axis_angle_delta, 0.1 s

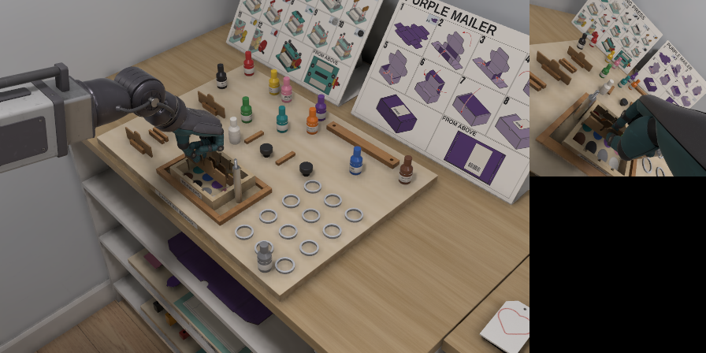R 630 176 95, -2 -4 -100, 96 27 -3, 0, tips 22 43 121, 22 58 122, 5 29 74, -9 31 82, -18 33 72. Base. Camera 372 -724 868, 30 68 -67, 91 -42 -3

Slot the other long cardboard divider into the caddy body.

position: -0.1 0.1 -0.3; rotation: -0.91 -0.42 0.00 0.6; thumb: 0.0 0.3 -0.1; index: 0.0 -0.3 -0.1; middle: 0.0 0.0 0.1; ring: 0.0 0.0 0.0; little: 0.0 0.0 0.0
base: 0.0 0.0 0.0
